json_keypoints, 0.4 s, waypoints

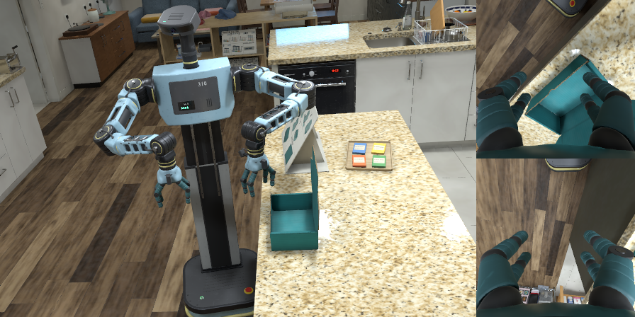R 519 -119 1089, 0 0 -100, 0 100 0, 79, tips 19 -47 132, 19 48 131, -19 48 131, -19 -48 131. L 489 191 1072, 1 0 -100, -55 83 0, 80, tips 19 47 131, 19 -49 132, -19 -48 131, -19 48 131. Base. Camera 1953 43 1969, -88 5 -46, 11 99 -10
{"right": {"points": [519.0, -118.5, 1208.6, 519.4, -168.2, 1088.7, 519.4, -69.1, 1088.6], "thumb": [18.6, -47.1, 131.7], "index": [18.6, 48.2, 131.4], "middle": [-18.6, 48.3, 131.4], "ring": [-18.6, -48.2, 131.4]}, "left": {"points": [488.0, 190.5, 1192.5, 461.2, 232.1, 1072.3, 516.6, 149.0, 1072.6], "thumb": [18.5, 46.7, 131.4], "index": [18.6, -49.4, 131.7], "middle": [-18.6, -48.3, 131.4], "ring": [-18.6, 47.8, 131.4]}, "base": [0.0, 0.0, 0.000]}

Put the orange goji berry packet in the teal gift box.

{"right": {"points": [519.2, -119.0, 1208.6, 519.7, -153.1, 1088.6, 519.6, -84.8, 1088.7], "thumb": [18.6, -30.6, 131.7], "index": [18.6, 31.1, 131.4], "middle": [-18.6, 31.2, 131.4], "ring": [-18.6, -31.2, 131.4]}, "left": {"points": [448.2, 269.5, 1174.4, 404.5, 283.3, 1054.4, 491.4, 255.8, 1054.3], "thumb": [18.5, 40.7, 131.3], "index": [18.6, -42.4, 131.2], "middle": [-18.6, -40.2, 131.4], "ring": [-18.6, 39.7, 131.3]}}
